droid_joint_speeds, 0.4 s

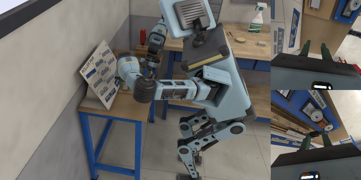R joints 140 38 -114 126 -101 46 33, 451 -58 69, 24 42 -88, -87 49 0, 36. L joints 133 33 -96 97 -81 89 -26, 528 143 112, 0 0 -100, -100 0 0, 37. Torso joints 337. Base. Camera 243 1217 951, 16 -78 -61, -98 -21 1

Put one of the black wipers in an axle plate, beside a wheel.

[-0.18, -0.34, 0.19, -0.31, 0.62, -0.04, -1.22, 0.74, 0.00, 0.00, 0.00, 0.00, 0.00, 0.00, 0.00, 0.67, 0.000, 0.000, 0.000, 0.000]
